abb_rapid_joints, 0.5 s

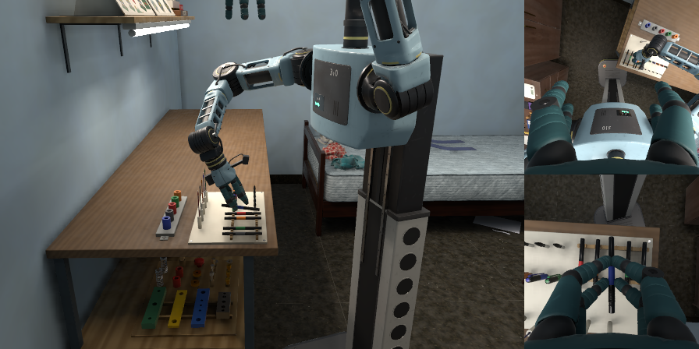R joints 78 47 -109 107 -80 74 159, 318 -159 85, -44 11 -89, 23 97 0, 0, tips 19 -7 131, 19 7 131, -19 11 132, -19 -11 132. L joints 162 5 -119 67 -19 108 -37, 348 17 620, 0 0 -100, 0 -100 0, 112, tips 19 66 131, 19 -66 131, -19 -66 131, -19 66 131. Torso joints 787. Base. Camera 635 983 614, -30 -89 -35, -95 32 0
T_ROB_R: MoveAbsJ [78.1,47.0,-109.4,106.6,-79.9,73.5,158.6], vmax, fine, tool0;
T_ROB_R: g_MoveTo 0.0;
T_ROB_R: Set_thumb [18.6,-6.5,130.6];
T_ROB_R: Set_index [18.6,6.7,130.6];
T_ROB_R: Set_middle [-18.6,10.8,131.6];
T_ROB_R: Set_ring [-18.6,-11.0,131.7];
T_ROB_L: MoveAbsJ [162.1,5.5,-119.5,67.2,-19.2,107.5,-37.0], vmax, fine, tool0;
T_ROB_L: g_MoveTo 111.7;
T_ROB_L: Set_thumb [18.6,66.1,131.0];
T_ROB_L: Set_index [18.6,-66.1,131.0];
T_ROB_L: Set_middle [-18.6,-66.1,131.0];
T_ROB_L: Set_ring [-18.6,66.1,131.0];
Set_torso [786.5];
Set_base [0.0,0.0,0.0];

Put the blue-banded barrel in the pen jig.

T_ROB_R: MoveAbsJ [97.1,61.1,-106.8,134.5,-99.3,77.4,151.3], vmax, fine, tool0;
T_ROB_R: g_MoveTo 0.1;
T_ROB_R: Set_thumb [18.6,-4.4,129.5];
T_ROB_R: Set_index [18.6,3.8,129.2];
T_ROB_R: Set_middle [-18.6,3.8,128.6];
T_ROB_R: Set_ring [-18.6,-3.0,128.7];
T_ROB_L: MoveAbsJ [162.0,5.4,-119.5,66.9,-19.2,107.6,-37.0], vmax, fine, tool0;
Set_base [-0.2,0.3,0.0];
